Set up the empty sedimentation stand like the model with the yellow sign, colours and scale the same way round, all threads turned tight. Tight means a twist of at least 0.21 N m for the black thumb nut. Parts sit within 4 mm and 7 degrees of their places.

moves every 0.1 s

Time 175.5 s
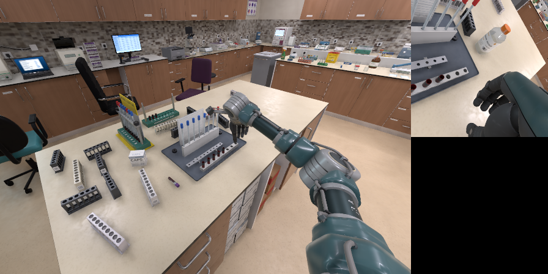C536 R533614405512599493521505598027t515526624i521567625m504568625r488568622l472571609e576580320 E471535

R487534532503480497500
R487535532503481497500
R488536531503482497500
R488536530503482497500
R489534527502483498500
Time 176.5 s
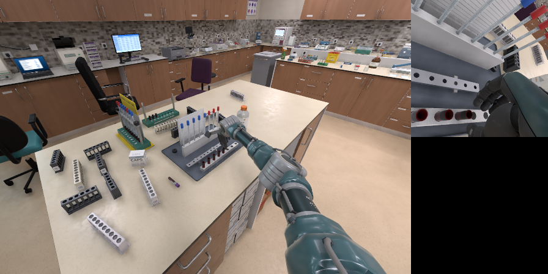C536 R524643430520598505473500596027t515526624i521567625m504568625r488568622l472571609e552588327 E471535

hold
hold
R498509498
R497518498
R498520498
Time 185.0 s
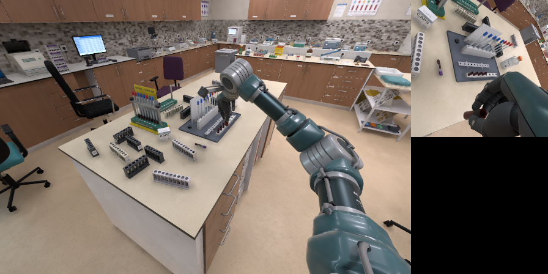C536 R520582398520598506473500596006t516538624i521559623m504559621r488568622l472571609e576570323 E471535

B529523489
B532526488
B535529486
B538532485
B542534484
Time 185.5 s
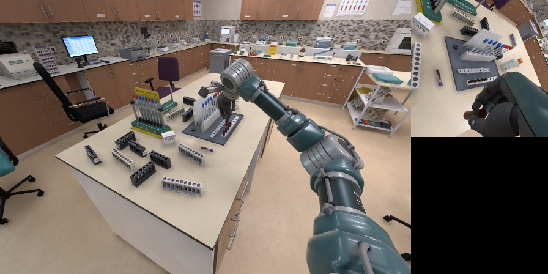C536 R520582398520598506473500596006t516538624i521559623m504559621r488568622l472571609e576570322 E471535

B545537483
B547539482
B549540481
B551541481
B553543480
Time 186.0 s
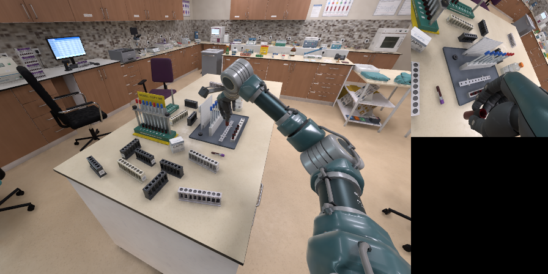C536 R521582398520598506473500596006t516538624i521559623m504559621r488568622l472571609e577570322 E471535

B554544479
B555545479
B555545479
B556545479
B556545478
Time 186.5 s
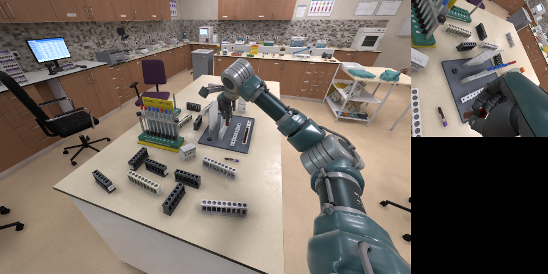C536 R521582398520598506473500596006t516538624i521559623m504559621r488568622l472571609e578570322 E471535

B556545478
B555545479
B554544480
B553543480
B551541480
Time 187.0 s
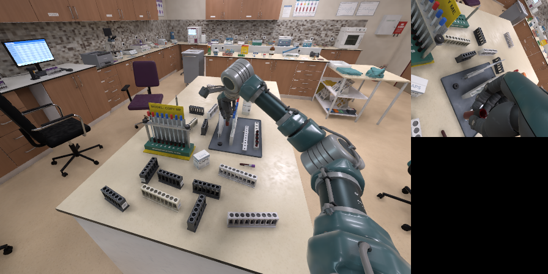C536 R521582398520598506473500596006t516538624i521559623m504559621r488568622l472571609e578570322 E471535

B549540481
B546538482
B544536483
B541534484
B539532486
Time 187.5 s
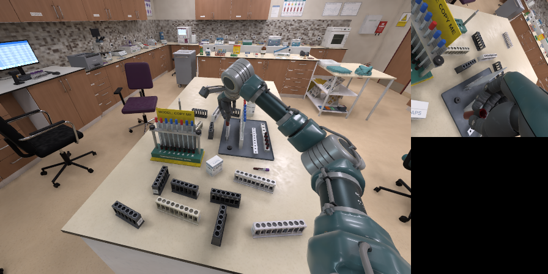C536 R521582398520598506473500596006t516538624i521559623m504559621r488568622l472571609e578570322 E471535

B535529487
B532526488
B528523489
B524520490
B520517492
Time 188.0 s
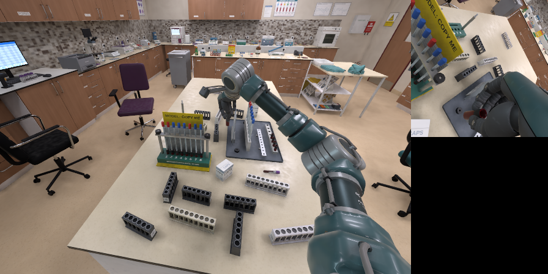C536 R521582398520598506473500596006t516538624i521559623m504559621r488568622l472571609e577570322 E471535

B516513494
B512510496
B508506497
B504503498
B501503499
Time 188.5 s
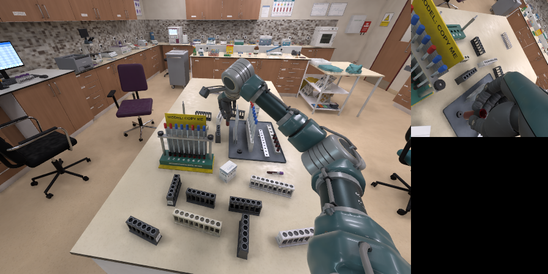C536 R521583398520598506473500596006t516538624i521559623m504559621r488568622l472571609e576570322 E471535

B502506498
B505512496
B509518495
B511523493
B514528492
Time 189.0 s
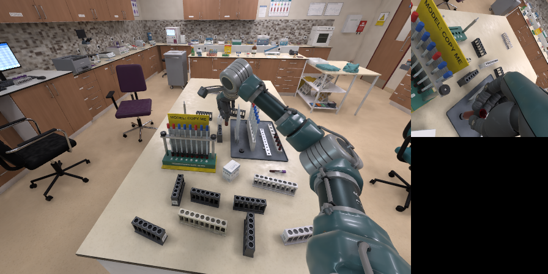C536 R520583398520598506473500596006t516538624i521559623m504559621r488568622l472571609e575570323 E471535

B516533490
B518537488
B520541486
B522545485
B524549484
